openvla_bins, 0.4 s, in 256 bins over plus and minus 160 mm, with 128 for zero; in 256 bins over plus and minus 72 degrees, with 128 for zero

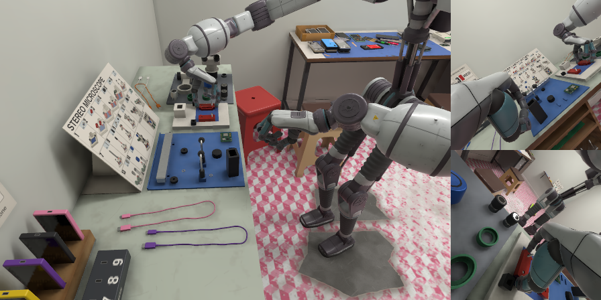R -83 -208 1219, 2 93 37, 100 -4 2, 42, tips 20 15 153, 22 100 155, 9 56 79. L 129 -18 837, -41 63 66, 89 43 14, 0, tips 24 -48 133, 28 -65 135, 9 -55 85. Base. Camera 1478, -1 -76 -65

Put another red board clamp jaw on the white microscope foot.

128 127 128 128 128 128 98 127 114 129 127 141 128 128 128 128 128 128 128 128 128 128 0 128 128 128 128 128 128 128 128 128 128 128 128
